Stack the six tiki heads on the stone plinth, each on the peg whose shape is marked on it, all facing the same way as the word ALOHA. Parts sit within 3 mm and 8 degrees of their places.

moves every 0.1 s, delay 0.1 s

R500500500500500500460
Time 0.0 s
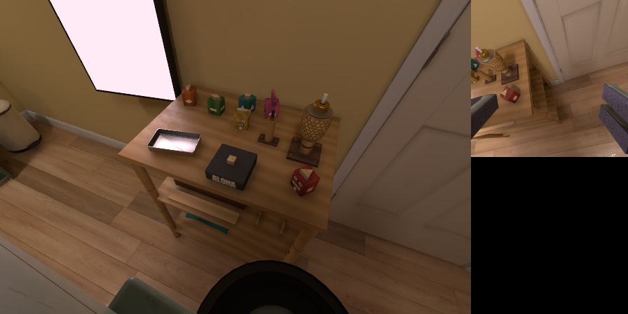C549 R586545269521569569580528447120e567581181

R498503503500501500460
R495508508499502501460
R492514513496508502461
R489518518492515504500
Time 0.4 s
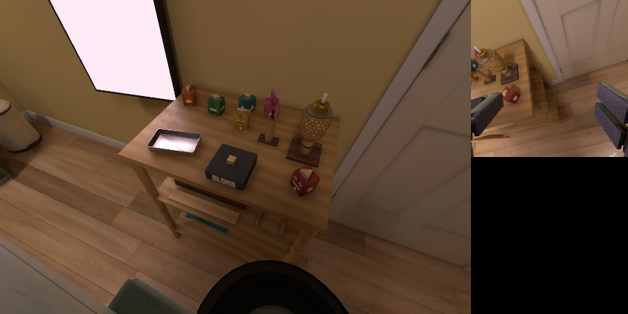C549 R584548271522570568579528445107e568581181

R487520520489520506500e494459496
R487519519489522507500
R487519519489522508500
R487519519490522510500
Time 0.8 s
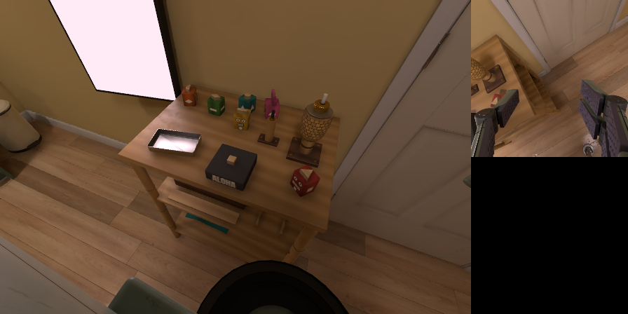C549 R579556279533582547556524420079e566566180

R487518519491522511500e499449518
R487518519492522511500e498450522
R487518519493522512500e507463528
R488518519495521512500e520482535
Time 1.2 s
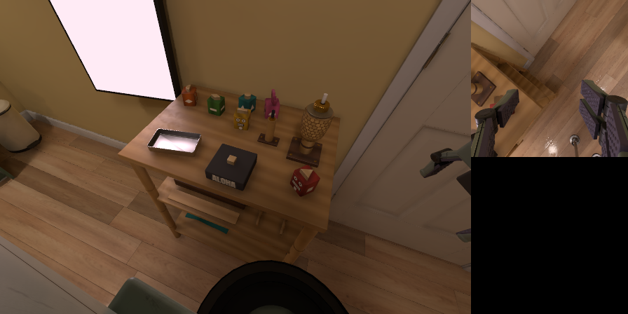C549 R574564288531592524523518404079e566544188

R487518519496521513500e527495538
R486518520496521513500e526499537
R487518520498521514500e520501532
R487518519499521513500e514501524
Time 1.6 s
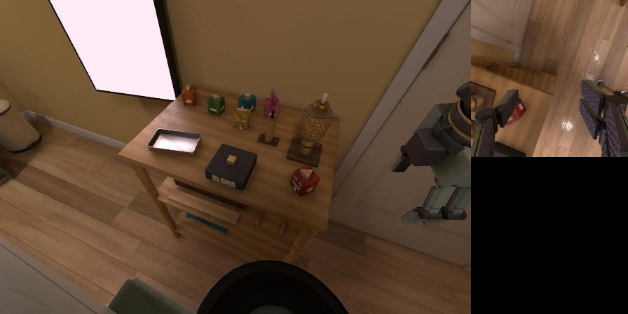C549 R568572296518598510489512401079e575539204

R487519520500522514500e515506522
R487519520502521514500e517516519
R487519520504520514500
R487518519504520513500
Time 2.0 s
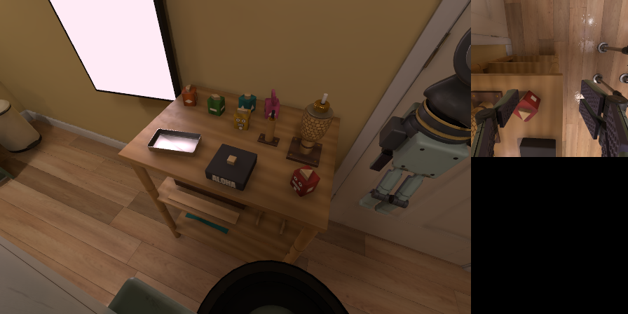C549 R562580304500600508457507410079e582542214

R487518520505520512500
R487519520507520512500e502509498
R488519520508520511500
R488519520509521511500
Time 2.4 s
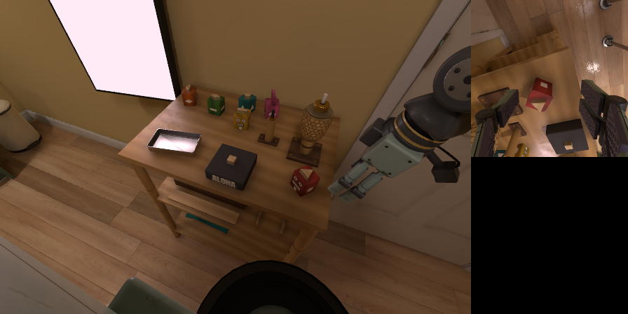C549 R556588313485597518431503428079e584546216

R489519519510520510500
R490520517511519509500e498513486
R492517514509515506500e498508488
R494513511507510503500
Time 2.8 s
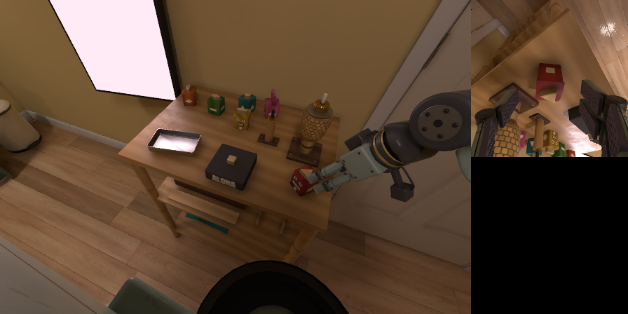C549 R552597321480591536413500451079e585551212

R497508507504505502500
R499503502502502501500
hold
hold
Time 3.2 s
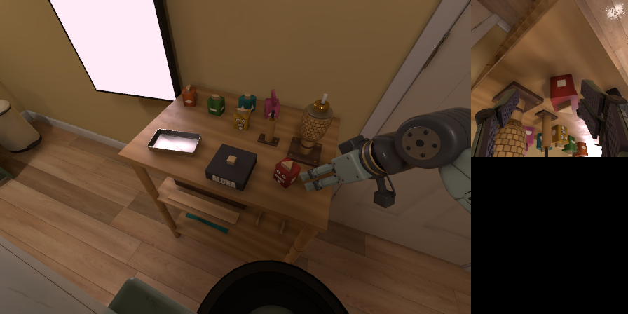C549 R550600323480589541410500457079e585554211

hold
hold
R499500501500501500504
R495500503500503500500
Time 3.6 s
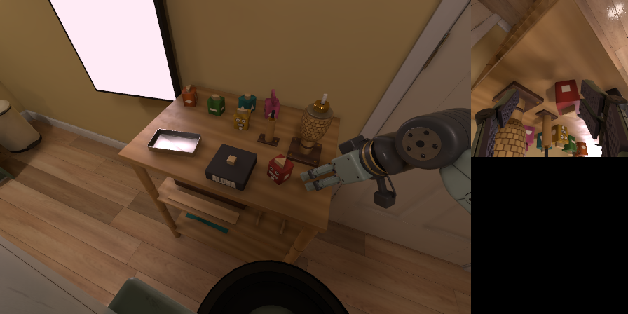C549 R550600323480589542410500457079e585554210

R489499506500507500500
R485495509500514500500
R483492512500521500500e499478517
R483489513501526500500e502483524
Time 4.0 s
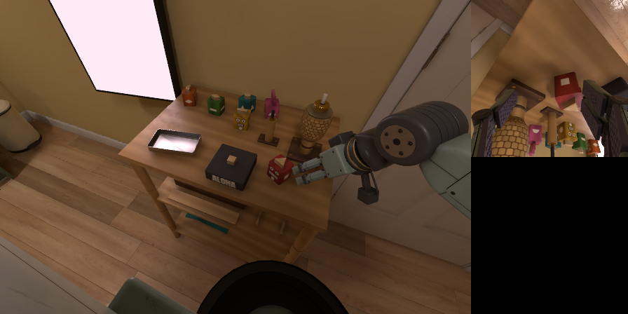C549 R546599326487589544404500472083e584548213

R483488514501528500500e505485532
R483487513500528500500e504482540
R481489513500528500500e503481546
R479493511501528500500e500481551
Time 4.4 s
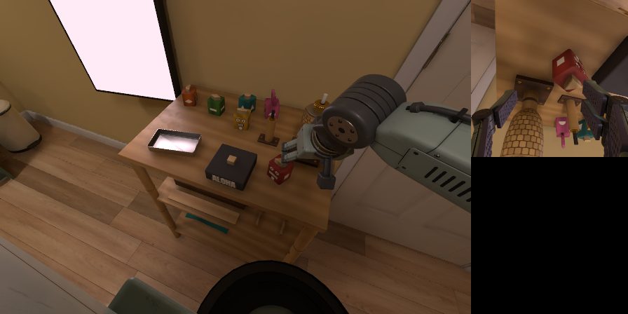C549 R538593332506589546401500512083e585540227

R478498507501528500500e497483554
R478504504500528500500e494486557
R479510502500528501500e491491559
R482514503500527501500e491498559
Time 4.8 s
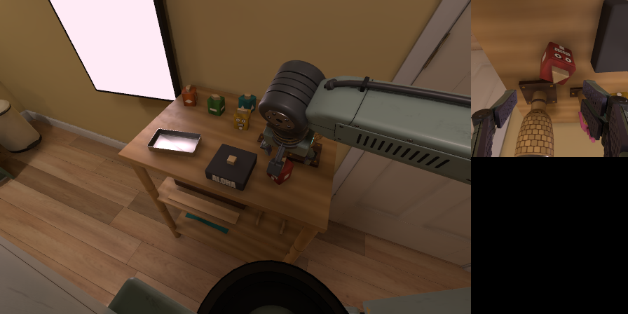C549 R529593335524589540414501551083e584533250

R485515504501525500500e490503557
R490514504500519500500e491506544
R494510504500513500500e494506529
R498505502500506500500e497504513
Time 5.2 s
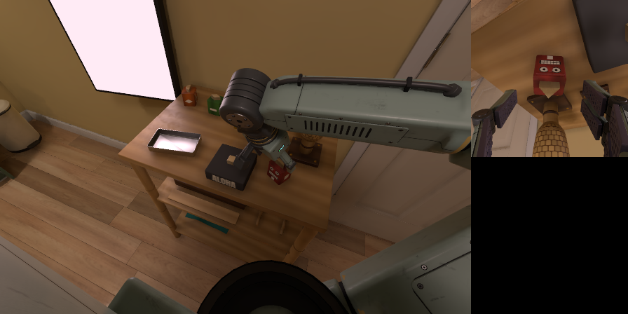C549 R523599336536588530435500576083e580533272

Re499502504
hold
hold
R505512504e508520507
R510525508e513531510
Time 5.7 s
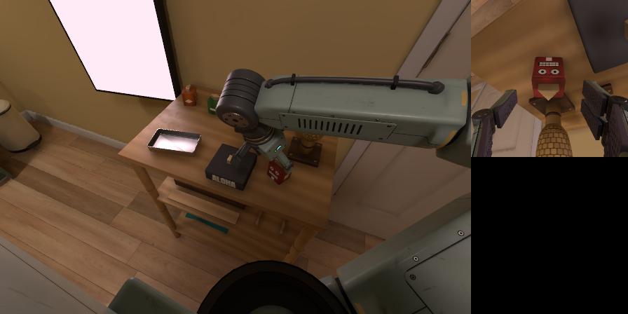C549 R523600337537588529438500578083e579534276

R513533510500501501500
R514533509500501500492
R512527508
R508519507
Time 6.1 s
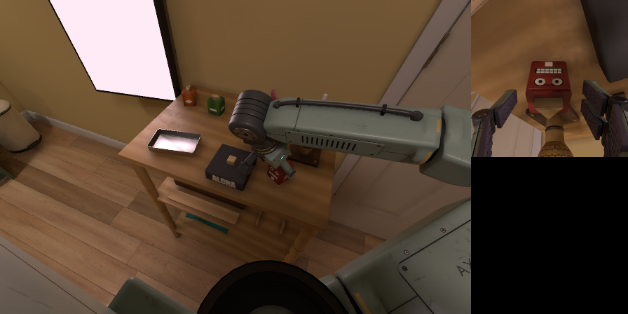C549 R528613340537589528438500579083e584545279

R504510503
hold
hold
R500499500500500500460
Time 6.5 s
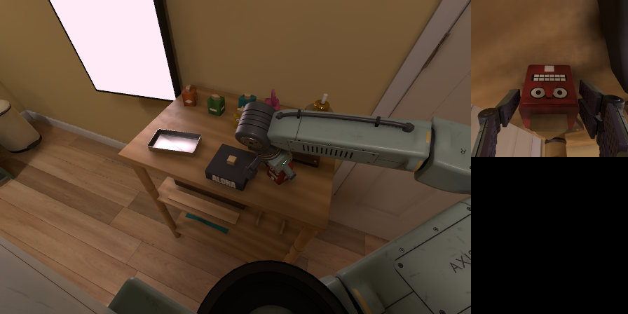C549 R530618342537589529438500579075e585548280

R500500500500500500460
R500500500500500500460
R500500500500500500460
R500500500500500500460
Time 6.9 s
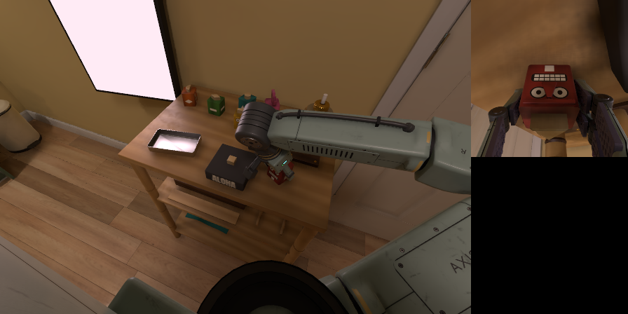C549 R530618342537589529438500579056e585548279

R500500500500500500490
R500500500500500500490
R500500500500500500490
R500499500
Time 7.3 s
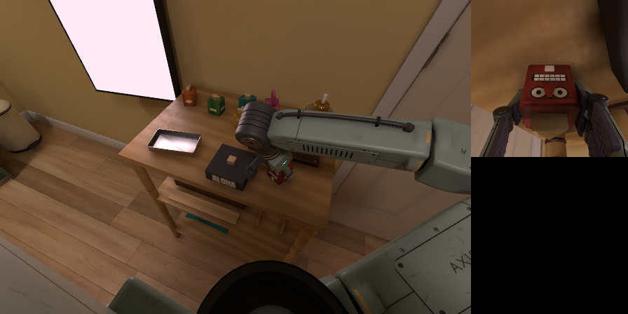C549 R530618342537588529438500579053e585548279

R500494500500498500500
R499487501500496500500
R497480500500492500500e502492488
R494475501500488500500e502491486
